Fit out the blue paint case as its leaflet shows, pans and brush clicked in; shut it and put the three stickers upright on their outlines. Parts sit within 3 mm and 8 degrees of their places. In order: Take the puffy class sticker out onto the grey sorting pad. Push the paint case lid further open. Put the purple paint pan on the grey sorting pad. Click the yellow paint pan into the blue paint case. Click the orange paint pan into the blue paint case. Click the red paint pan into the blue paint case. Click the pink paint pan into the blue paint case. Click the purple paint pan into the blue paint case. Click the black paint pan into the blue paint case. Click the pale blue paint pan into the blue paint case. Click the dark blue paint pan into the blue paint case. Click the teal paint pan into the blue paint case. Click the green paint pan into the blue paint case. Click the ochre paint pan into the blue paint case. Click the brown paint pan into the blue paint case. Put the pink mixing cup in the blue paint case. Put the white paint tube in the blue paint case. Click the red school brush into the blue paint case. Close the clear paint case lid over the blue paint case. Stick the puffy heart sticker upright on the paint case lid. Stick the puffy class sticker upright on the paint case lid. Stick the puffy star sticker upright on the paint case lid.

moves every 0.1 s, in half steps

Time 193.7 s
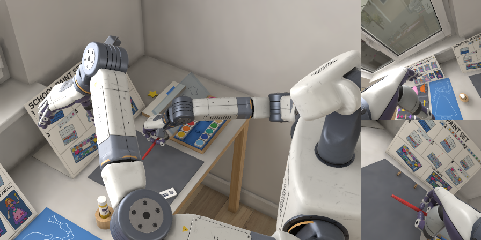C544 R473820551500600501415499552000t517535606i519554608m506545564r490541558l478541553e575774545 L433703456500600500598500480096t515512623i521394624m504394625r487393622l472396602e478689377

R606500518e602452537
R604502526
R595502543
R585500561
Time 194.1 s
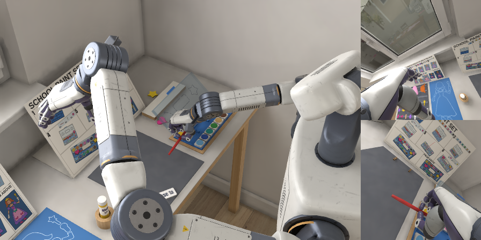C544 R494821558500600500415499552000t517535606i519554608m506545564r490541558l478541553e596761552 L433703456500600500598500480096t515512623i521394624m504394625r487393622l472396602e478689377

R572500576
R562500587
R554506589
R549514584
